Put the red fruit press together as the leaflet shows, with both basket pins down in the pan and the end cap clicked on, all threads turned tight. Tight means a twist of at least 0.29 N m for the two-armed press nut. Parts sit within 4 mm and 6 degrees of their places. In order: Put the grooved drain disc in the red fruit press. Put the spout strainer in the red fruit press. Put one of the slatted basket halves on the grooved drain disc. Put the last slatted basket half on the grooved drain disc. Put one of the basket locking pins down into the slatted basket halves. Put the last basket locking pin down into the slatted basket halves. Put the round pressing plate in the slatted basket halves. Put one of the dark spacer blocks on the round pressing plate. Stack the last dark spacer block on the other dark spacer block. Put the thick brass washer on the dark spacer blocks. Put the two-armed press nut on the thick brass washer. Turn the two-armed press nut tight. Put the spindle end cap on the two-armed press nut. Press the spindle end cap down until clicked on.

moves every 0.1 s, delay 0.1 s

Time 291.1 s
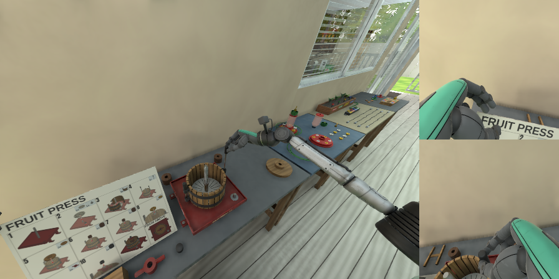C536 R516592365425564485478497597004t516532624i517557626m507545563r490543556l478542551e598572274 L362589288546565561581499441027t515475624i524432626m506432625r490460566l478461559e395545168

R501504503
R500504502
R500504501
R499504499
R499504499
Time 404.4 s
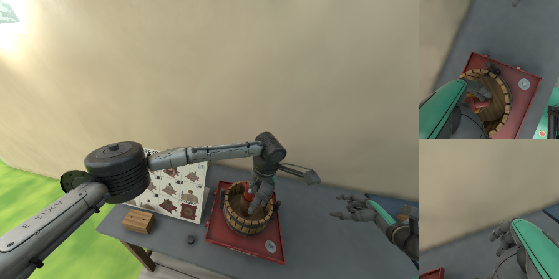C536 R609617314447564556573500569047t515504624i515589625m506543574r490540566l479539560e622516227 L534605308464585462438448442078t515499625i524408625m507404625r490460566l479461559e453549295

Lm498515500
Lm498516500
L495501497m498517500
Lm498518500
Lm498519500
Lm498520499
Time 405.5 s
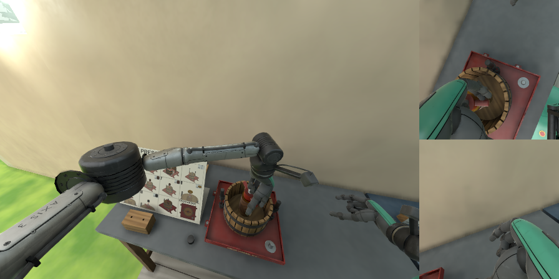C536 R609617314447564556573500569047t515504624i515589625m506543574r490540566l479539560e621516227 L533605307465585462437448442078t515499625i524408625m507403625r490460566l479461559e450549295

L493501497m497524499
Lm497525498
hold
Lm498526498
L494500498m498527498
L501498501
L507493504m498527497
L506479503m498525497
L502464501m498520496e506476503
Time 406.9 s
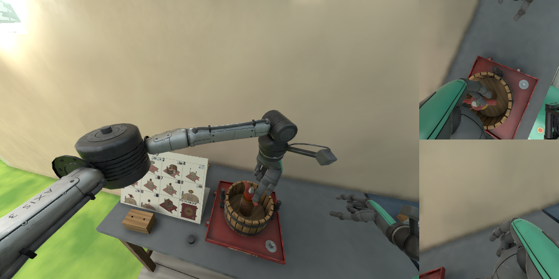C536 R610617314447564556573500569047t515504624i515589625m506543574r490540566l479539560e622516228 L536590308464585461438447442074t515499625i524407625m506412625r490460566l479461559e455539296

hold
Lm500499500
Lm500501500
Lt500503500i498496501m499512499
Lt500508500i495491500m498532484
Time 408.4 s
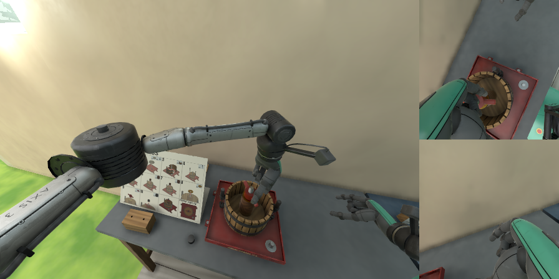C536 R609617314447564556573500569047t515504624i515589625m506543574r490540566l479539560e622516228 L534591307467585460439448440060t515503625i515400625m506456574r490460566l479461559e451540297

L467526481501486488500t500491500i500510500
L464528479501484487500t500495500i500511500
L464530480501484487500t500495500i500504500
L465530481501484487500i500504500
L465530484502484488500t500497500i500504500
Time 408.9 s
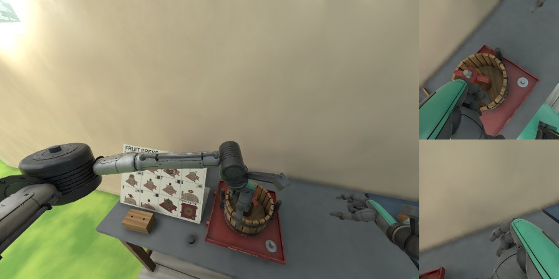C536 R610616314447564556573500569047t515504624i515589625m506543574r490540566l479539560e622516228 L520604299495590458447462425038t515490625i515417626m506457574r490460566l479461559e423551293

L464530487503484488500e446518467
L463531491503484488500t500501500i500501500e448516462
L463530495504484487500t500495499i500505499m500500499r500500499l500500499e452515457
L463531499504484488500t500499500i500501500m499500500r499500500l500500501
L463531503505484488500t500497500i500503500m500500499r499500500l500500501
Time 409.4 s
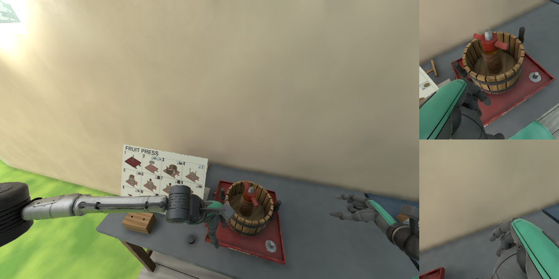C536 R610617314447564556573500569047t515504624i515589625m506543574r490540566l479539560e622516228 L503620294526590465463476410033t515487625i515422625m506457574r490460566l479461559e396561276

L463531507506484489500t500501500i500498500m500500501r500500501
L463531510507484489500i500498500
L463531513507484489500
L463532514507484489500l500500499
L465533514507485490500
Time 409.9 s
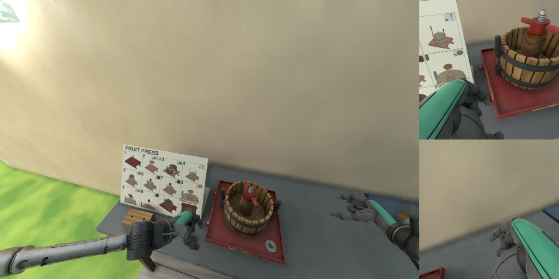C536 R610617314447564556573500569047t515504624i515589625m506543574r490540566l479539560e622516228 L486635298552584485487491401032t515486624i515421625m506457575r490460567l479461560e381566253

L471535512506487491500
L481534508505490493500
L494530504
L501520502501498499500e509514497
L503509501e505506502
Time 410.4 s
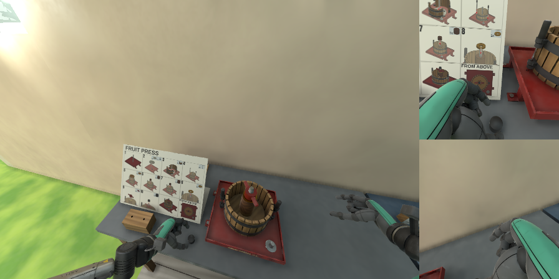C536 R610617314447564556573500569047t515504624i515589625m506543574r490540566l479539560e622516228 L474652304564577503505500400032t515486624i515421625m506457575r490460566l478461559e381574238

Le501501502
hold
hold
L503506502t500497500i500503500
L506513504t500495500i500505500
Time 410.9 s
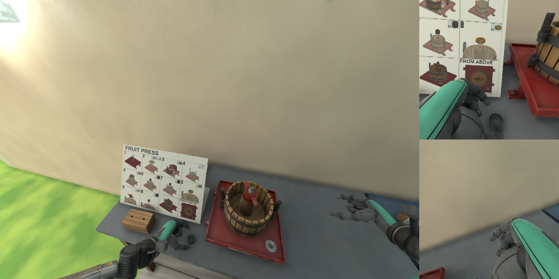C536 R610617314447564556573500569047t515504624i515589625m506543574r490540566l479539560e622516228 L475654304564577503506500400032t515486624i515421625m506457575r490460566l478461559e382576239

L507516503500499499500t500495500i500505500
L506514501t500496500i500505500
L503509500t500496500i500505500
Lt500496500i500505500
Lt500496500i500505500
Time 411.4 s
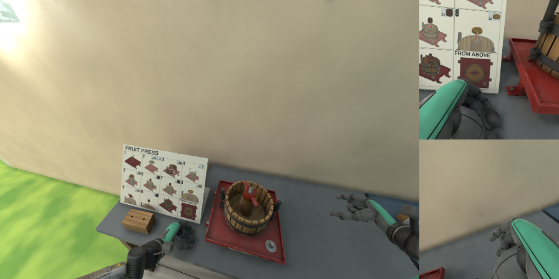C536 R609617314447564556573500569047t515504624i515589625m506543574r490540566l479539560e622516228 L477660305565576504507500400023t515480624i515428625m506457575r490460566l478461559e386581239

Lt500496500i500505500
Lt500496500i500505500
Lt500496500i500505500
Lt499495500i500505500
Lt500497499i500504499m500500499r500500499
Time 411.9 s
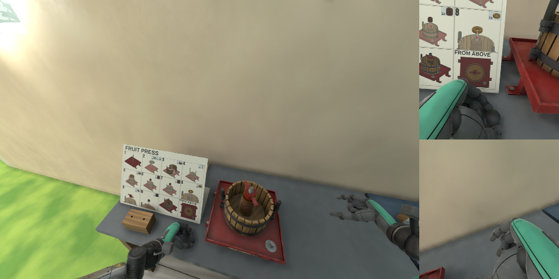C536 R610617314447564556573500569047t515504624i515589625m506543574r490540566l479539560e622516228 L477661305565576504507500400014t516475625i515434626m506457575r490460566l478461559e386581239

Lt500491498i501509497m500500497r500500497l501500498
Lt501486496i502514495
Lm500500497r500500497l501499497
Lt501484496i502514496m500500497r500500497
Lm500500497r500500497l501500498
L500495500m500500497r500500497l500500498
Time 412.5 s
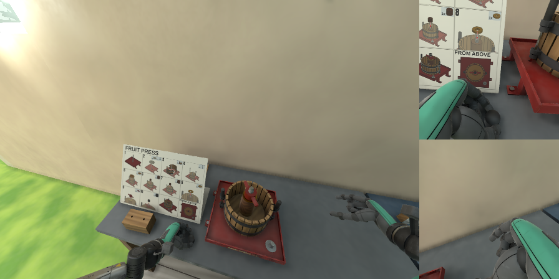C536 R610617314447564556573500569047t515504624i515589625m506543574r490540566l479539560e622516228 L477661305565576504507500400012t515474624i515436625m506456571r490460562l479460556e386581239

L500486500
L503473500t502485496m500500497r500499497l500500498
L509462498500501500500e489481510
L520456496501502500500m500500497r500499498l500499498e492484514
L531456493500504500500
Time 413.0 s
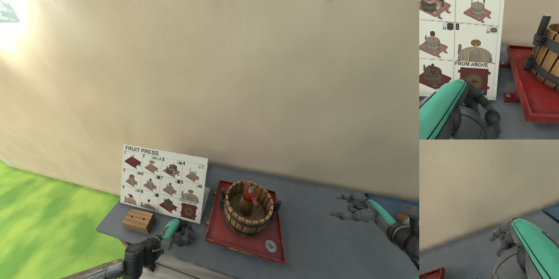C536 R610617314447564556573500569047t515504624i515589625m506543574r490540566l479539560e622516228 L479651305565576504506500400012t515473624i515436625m506456566r490459558l479460553e383577240

L539457491500504500500m500499497r500499498
L542456492500505500500
L543457495500505500500r499499499l500499499
L542457501500505500500
L541457508500504500500e524502536
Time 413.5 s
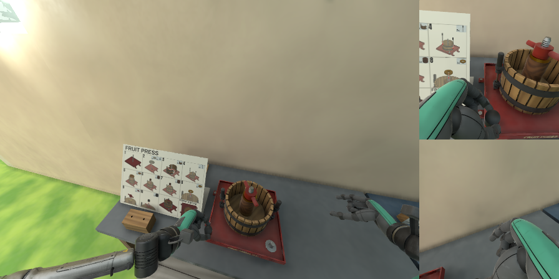C536 R609616314447564556573500569047t515504624i515589625m506543574r490540566l479539560e622516228 L497629301564577500499500400012t515473624i515436625m506455563r490458556l478459552e386576250

L540458515500504500500e527498540
L539459521500504500500e529495541
L537460528500504499500e531492540
L535461532500504500500
L533462534500504500500
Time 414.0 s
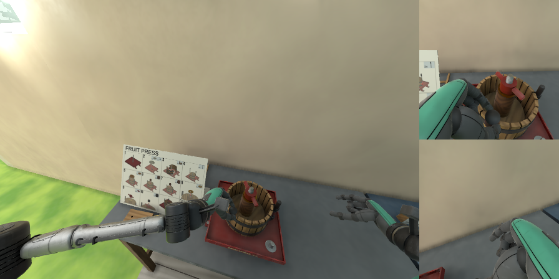C536 R610617314447564556573500569047t515504624i515589625m506543574r490540566l479539560e622516228 L517609309564577495492500400012t515473624i515436625m506455563r490458556l478458551e400575269

L532465534500503500500
L531470533500503499500
L524484525
L513504513500501500500
L503514504e503502500
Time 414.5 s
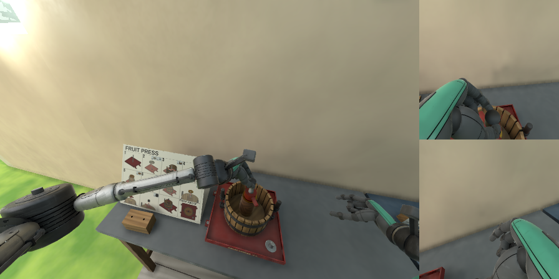C536 R609617314447564556573500569047t515504624i515589625m506543574r490540566l479539560e622516228 L533593324564576491486500401012t515473624i515436625m506455563r490458556l478458551e415568284

hold
hold
L500500500
hold
L500501500
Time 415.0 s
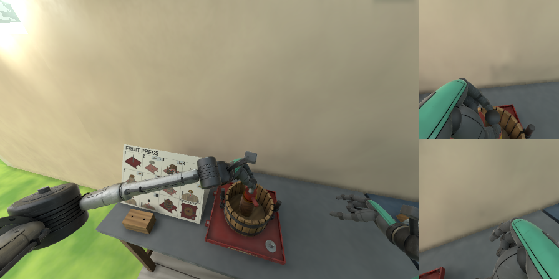C536 R610617314447564556573500569047t515504624i515589625m506543574r490540566l479539560e622516228 L534597325564577491486500401012t515473624i515436625m506455563r490458556l478458551e417569284

L501505499
L501509498
L501511498
L501510499
L501510499
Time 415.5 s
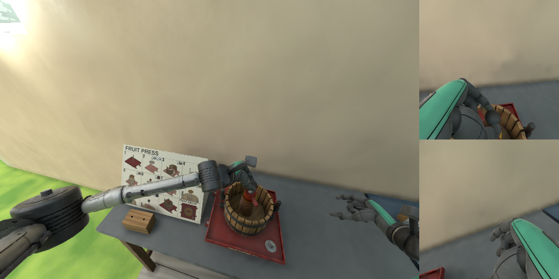C536 R610617314447564556573500569047t515504624i515589625m506543574r490540566l479539560e622516228 L534600325564577491486500401012t515473624i515436625m506455563r490458556l478458551e417570283

L500509499
hold
hold
hold
Lt500489497i501511497r500499500
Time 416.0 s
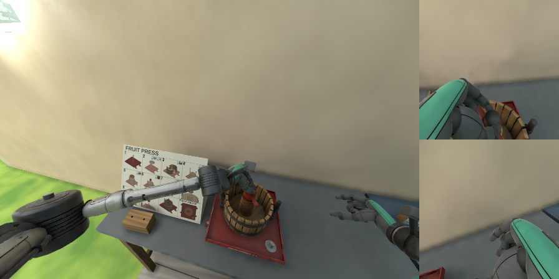C536 R610617314447564556573500569047t515504624i515589625m506543574r490540566l479539560e622516228 L534603325564577491486500401012t516473624i515436625m506455563r490458556l478458551e417572282

Lt500496499i500504499
Lt500501500i500499500r500501500
Lt500501500i500499500r500501500
Lt500501500i500498500
Lt500502500i500498500
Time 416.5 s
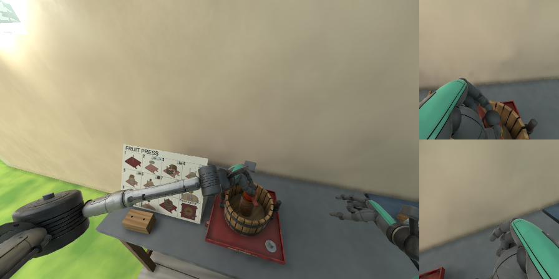C536 R610617314447564556573500569047t515504624i515589625m506543574r490540566l479539560e622516228 L534603325564577491486500401015t516475624i515434626m506455563r490458556l478458551e417572282

Lt500505500i500493500m500500502r500500501l500501501
L500500500t500508500i500491500m500501506r500502503
Lt499505500r500501506l501502505
Li500497500m500500506l501501503
L500500500m500500506r500500503
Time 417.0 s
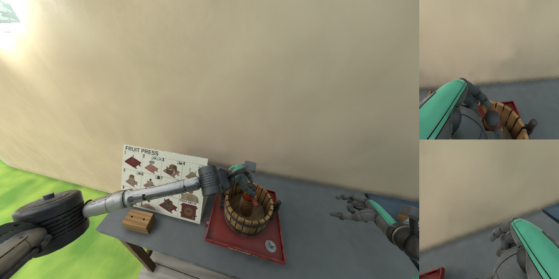C536 R609617314447564556573500569047t515504624i515589625m506543574r490540566l479539560e622516228 L534603325564577491486500401026t515482624i515425626m506456568r490460559l478460553e417572282

Lr500500502l500500502
L500499500r500500502
L500491500501502503500t500499500m500500501r500500502
L501483500502504507500r500500502l500500502
L501481498504505511500r500500502
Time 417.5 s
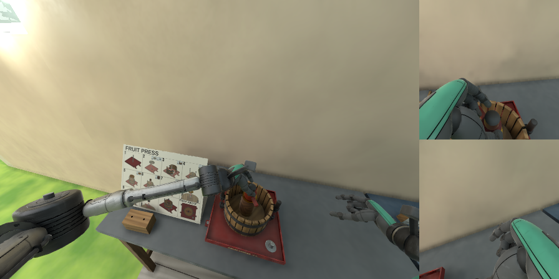C536 R610617314447564556573500569047t515504624i515589625m506543574r490540566l479539560e622516228 L534602325563577491485500401026t515482624i515425626m506456574r490460564l478460557e417571283

L501486495504506514500
L500492493504507516500l501500501e511477515
L500495492505507517500
L500498492505508518500
L500498491505508518500l500501501
